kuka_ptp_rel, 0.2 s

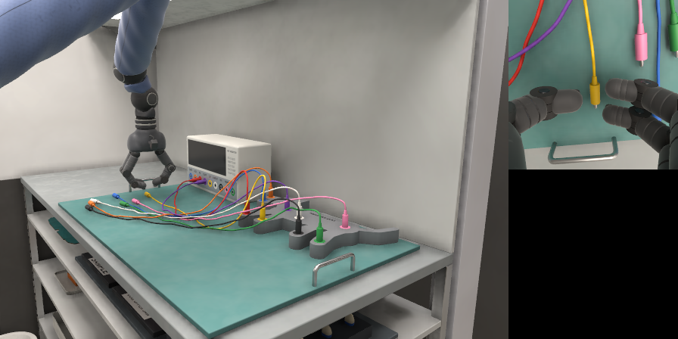R joints 129 14 -128 106 -51 27 24, 741 9 939, 4 5 -100, -91 42 -1, 21, tips 0 -22 158, 15 21 160, -15 21 160. Torso joints 554. Base. Camera -10 -1005 1230, 76 61 -19, 63 -78 0

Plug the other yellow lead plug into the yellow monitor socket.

PTP_REL {A1 -1.42, A2 1.16, A3 1.37, A4 0.11, A5 -0.83, A6 -0.80, A7 -4.76}
GRIP(20.8)
